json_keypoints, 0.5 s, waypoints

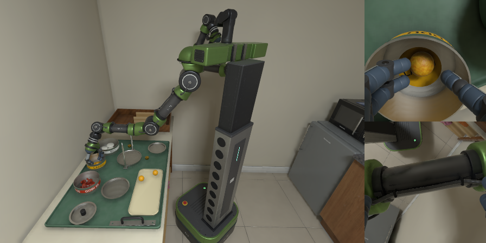R 276 -196 1514, 0 0 -100, 100 0 0, 126, tips 0 -75 146, 12 74 147, -12 74 147. L 449 706 881, 0 0 -100, -26 97 0, 36, tips 0 27 146, 12 -25 147, -12 -26 147. Base. Camera -605 895 1697, 65 -59 -48, -66 -75 3
{"right": {"points": [276.3, -195.5, 1633.5, 202.9, -195.6, 1513.8, 349.0, -195.6, 1513.3], "thumb": [0.0, -74.8, 145.6], "index": [11.5, 73.6, 146.7], "middle": [-11.5, 73.6, 146.7]}, "left": {"points": [449.3, 705.8, 1001.0, 442.2, 732.8, 881.0, 456.7, 679.2, 880.9], "thumb": [0.0, 27.1, 145.6], "index": [11.5, -25.4, 146.9], "middle": [-11.5, -25.8, 146.8]}, "base": [0.0, 0.0, 0.000]}

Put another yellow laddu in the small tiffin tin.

{"right": {"points": [276.3, -196.2, 1633.4, 203.0, -196.1, 1513.6, 349.1, -196.3, 1513.2]}, "left": {"points": [360.5, 679.3, 1042.0, 353.1, 706.3, 922.0, 367.8, 652.3, 922.0], "thumb": [0.0, 27.3, 145.5], "index": [11.5, -25.7, 146.8], "middle": [-11.5, -26.8, 146.8]}, "base": [0.0, -0.1, 0.000]}
